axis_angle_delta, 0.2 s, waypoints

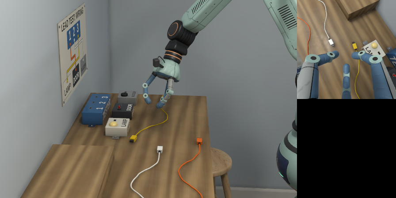R 472 -27 976, 31 44 -84, 55 -81 -22, 36, tips 0 -30 145, 20 12 144, -20 11 144. Base. Camera 384 1512 1557, 7 -94 -34, -100 -7 0

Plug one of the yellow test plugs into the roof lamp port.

position: 1.5 -0.1 -2.0; rotation: 0.49 0.31 -0.82 19.0; gripper: 4.9; thumb: 0.0 -0.3 0.2; index: 0.8 0.4 0.2; middle: -0.8 0.5 0.2
base: 0.0 0.0 0.0
